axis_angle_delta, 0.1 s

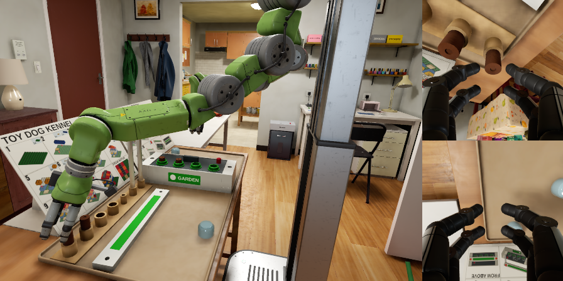R 458 -274 127, 0 0 -100, 0 100 0, 24, tips 18 -20 146, 18 20 147, -18 20 147, -18 -20 146. L 531 541 83, 33 19 -92, -50 87 0, 35, tips 19 25 146, 18 -25 147, -18 -25 146, -18 25 147. Base. Camera 82 923 453, 23 -93 -29, -97 -25 3

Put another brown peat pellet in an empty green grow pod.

right position: 0.0 0.0 0.0; rotation: 0.79 -0.62 0.03 0.1; gripper: 2.4; thumb: 0.0 0.1 0.0; index: 0.0 0.0 0.0; middle: 0.0 0.0 0.0; ring: 0.0 0.0 0.0
left position: 0.1 0.0 -0.5; rotation: 0.70 -0.71 -0.07 0.4; gripper: 3.5; thumb: 0.0 0.0 0.0; index: 0.0 0.0 0.0; middle: 0.0 0.0 0.0; ring: 0.0 0.0 0.0
base: 0.0 0.0 0.0
